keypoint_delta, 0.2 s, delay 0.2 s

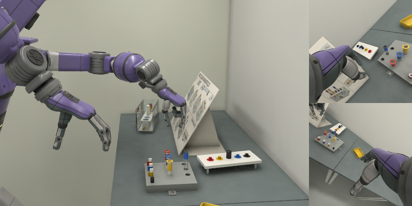R -181 297 740, 0 100 0, 100 0 6, 96, tips 15 -12 123, 21 106 124, 4 106 125, -13 107 122. L 69 392 1164, 0 100 0, -97 0 25, 15, tips 15 -25 125, 15 -68 126, 6 -43 74, -10 -40 65. Base. Camera 537, 0 26 97, 100 2 0

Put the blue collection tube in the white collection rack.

R500500500500500500500500500 L523515403498500508503500494t500500500i499501500m500500500r500500500 B500500500
